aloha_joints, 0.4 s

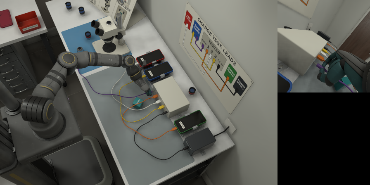R joints -55 95 -66 67 27 55 113, 581 27 40, 26 -21 -94, -2 -98 21, 0, tips 15 29 90, 16 45 92, 6 38 53. Torso joints 585. Base. Camera 219 -595 1300, 22 45 -87, 90 -43 0
[-0.957, 1.652, -1.158, 1.166, 0.469, 0.964, 1.976, 0.00, 0.015, 0.029, 0.090, 0.016, 0.045, 0.092, 0.006, 0.038, 0.053, 0.585, 0.000, 0.000, 0.000]

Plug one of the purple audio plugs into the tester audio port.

[-0.884, 1.661, -1.158, 1.039, 0.457, 1.115, 1.997, 0.00, 0.017, 0.036, 0.087, 0.017, 0.038, 0.088, 0.006, 0.038, 0.053, 0.585, 0.000, 0.000, 0.000]
